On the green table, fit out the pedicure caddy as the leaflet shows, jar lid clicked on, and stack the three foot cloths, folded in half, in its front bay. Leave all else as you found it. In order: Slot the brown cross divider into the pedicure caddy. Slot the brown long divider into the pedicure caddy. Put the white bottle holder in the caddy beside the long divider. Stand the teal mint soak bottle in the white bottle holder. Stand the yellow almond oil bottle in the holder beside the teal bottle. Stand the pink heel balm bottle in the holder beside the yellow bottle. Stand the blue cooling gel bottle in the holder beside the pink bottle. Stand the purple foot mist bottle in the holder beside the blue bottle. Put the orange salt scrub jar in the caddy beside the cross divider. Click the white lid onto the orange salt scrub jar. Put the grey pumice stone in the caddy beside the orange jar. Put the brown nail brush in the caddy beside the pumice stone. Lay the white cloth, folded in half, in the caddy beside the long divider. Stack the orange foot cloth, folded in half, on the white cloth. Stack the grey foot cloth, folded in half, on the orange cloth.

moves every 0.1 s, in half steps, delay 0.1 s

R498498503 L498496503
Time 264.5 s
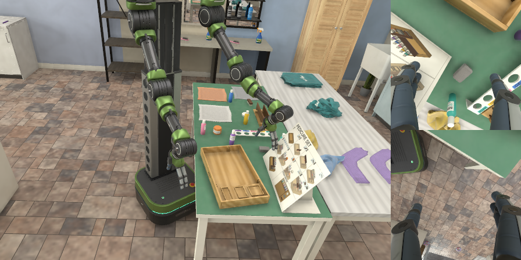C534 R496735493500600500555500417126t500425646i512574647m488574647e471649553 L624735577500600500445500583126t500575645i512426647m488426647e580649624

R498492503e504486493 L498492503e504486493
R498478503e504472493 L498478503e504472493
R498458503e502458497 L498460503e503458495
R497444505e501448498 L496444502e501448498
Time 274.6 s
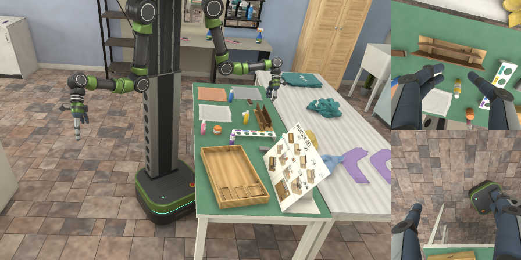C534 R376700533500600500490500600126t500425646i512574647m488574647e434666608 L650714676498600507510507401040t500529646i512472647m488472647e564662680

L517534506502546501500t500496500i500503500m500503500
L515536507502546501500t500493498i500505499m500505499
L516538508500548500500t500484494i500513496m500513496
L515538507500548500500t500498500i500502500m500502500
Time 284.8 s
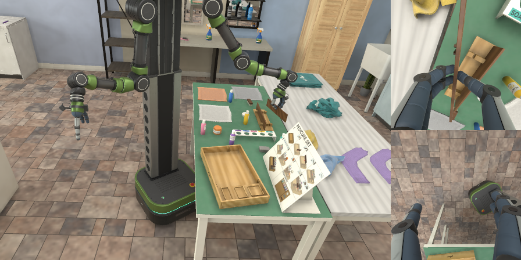C534 R376699533500600500490500600126t500425646i512574647m488574647e435665608 L663726667513599507409515462000t500509644i512492646m488492646e587649674

L472462443500458496500
L463462445498458496500
L460464447498458496500
L454466449497458498500
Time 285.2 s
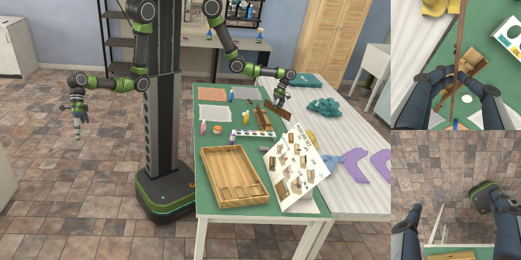C534 R376699533500600500490500600126t500425646i512574647m488574647e435665608 L660721659514598511419518445000t500509644i512492646m488492646e580654671

L450470451494458499500
L446472453493458500500
L444476457490458501500
L441480459492458502500
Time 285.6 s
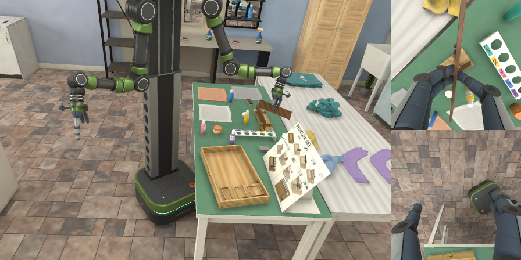C534 R376700533500600500490500600126t500425646i512574647m488574647e435665608 L652715650513598512436518425000t500509644i512492646m488492646e571658670

L440482461492460502500
L437486464492460502500
L436488466492458502500
L433492468492458502500
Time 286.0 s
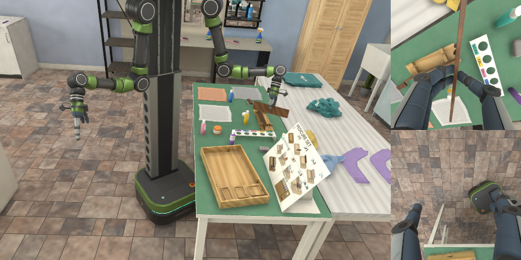C534 R376700533500600500490500600126t500425646i512574647m488574647e435665608 L642713643509599511455514412000t500509644i512492646m488492646e561662670

L432494470492458502500
L430496473492458502500
L430498476493458503500
L432498477493460503500
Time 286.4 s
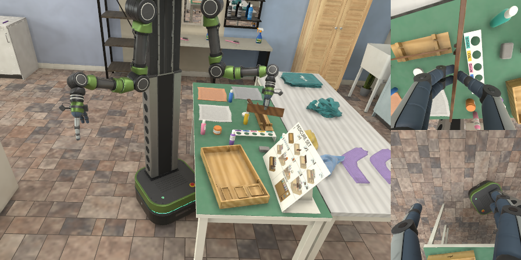C534 R376700533500600500490500600126t500425646i512574647m488574647e435665608 L631712638506599508476510403000t500509644i512492646m488492646e550665672

L435498479493460503500
L439498481492464502500
L441496485492466502500
L447496487495470501500
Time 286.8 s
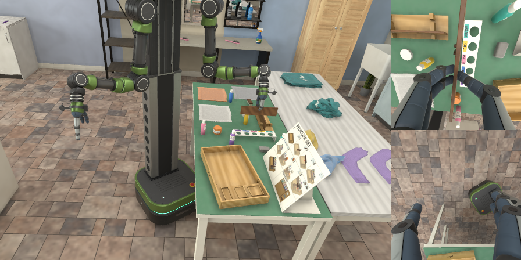C534 R376700533500600500490500600126t500425646i512574647m488574647e435665608 L621711634503600506498506400000t500509644i512492646m488492646e538666675

L452496490495472501500
L460496492495476501500
L465494493493480503500
L471494494495484501500
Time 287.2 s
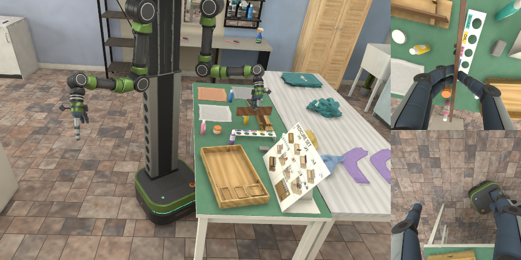C534 R376700533500600500490500600126t500425646i512574647m488574647e435665608 L614711632501600503513503401000t500509644i512492646m488492646e530666678

L477496495495486501500
L485496498
Lt500478488m500523488
hold
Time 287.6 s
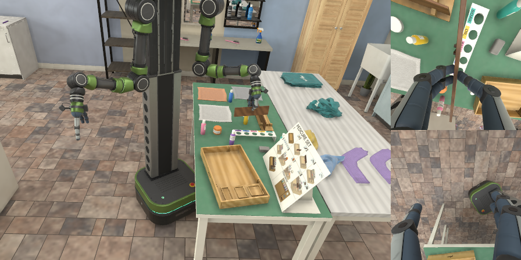C534 R376700533500600500490500600126t500425646i512574647m488574647e435665608 L609710630500600500522500403000t500509644i512492646m488492646e526666679

L499500502
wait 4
L502500504
hold
hold
